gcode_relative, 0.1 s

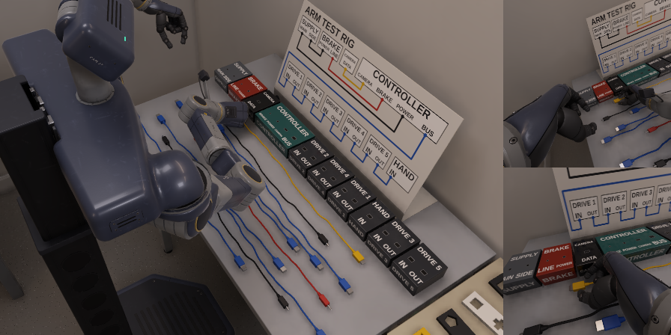R 486 283 22, 33 58 -74, 87 -49 0, 14, tips 15 26 124, 15 68 125, 6 43 75, -10 40 66, -22 39 60. L 379 433 231, 0 -34 -94, -100 0 0, 14, tips 15 -26 124, 15 -67 126, 6 -44 74, -10 -40 66, -22 -39 60. Base. Camera -115 -774 1117, 35 57 -74, 85 -53 0

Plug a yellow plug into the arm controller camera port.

T1 G91 G1 X-1.0 Y0.4 Z-3.3 A-0.2 B0.1 C0.7 S14.1
